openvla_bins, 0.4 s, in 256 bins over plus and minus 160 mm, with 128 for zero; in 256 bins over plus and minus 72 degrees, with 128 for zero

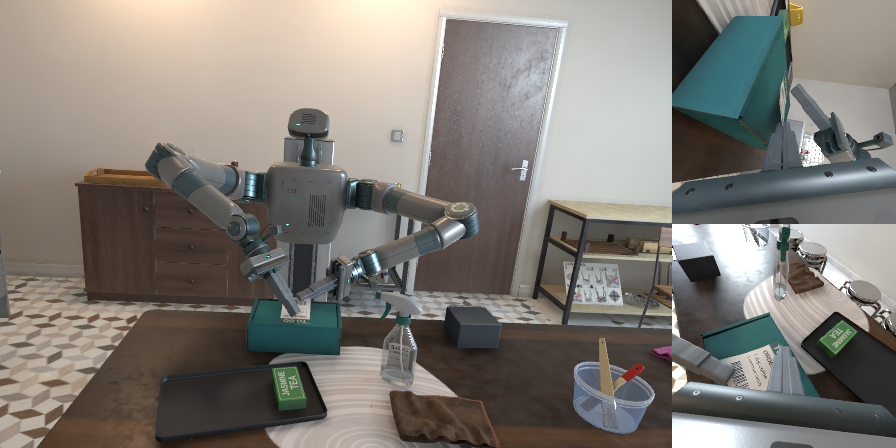R -108 221 1153, 54 82 -18, -54 18 -82, 0. L -95 204 1250, -76 32 -56, 8 -82 -57, 0. Base. Camera 617, 7 -97 -25

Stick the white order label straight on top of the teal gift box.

127 134 129 128 129 129 0 128 128 128 128 129 128 26 128 128 128
